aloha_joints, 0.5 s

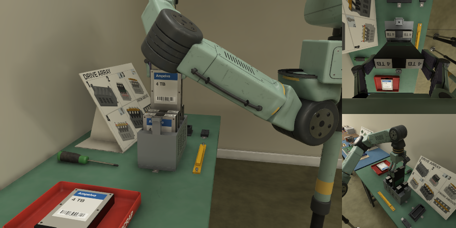R joints -30 116 63 100 58 109 9, 596 -192 266, 0 0 -100, -100 0 0, 101. Torso joints 607. Base. Camera 406 682 385, 19 -95 -27, -98 -20 1
[-0.532, 2.020, 1.100, 1.743, 1.015, 1.904, 0.149, 0.84, 0.607, 0.000, 0.000, 0.000]

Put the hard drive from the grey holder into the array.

[-0.548, 1.971, 1.141, 1.825, 1.054, 1.848, 0.128, 0.76, 0.607, 0.000, 0.000, 0.000]
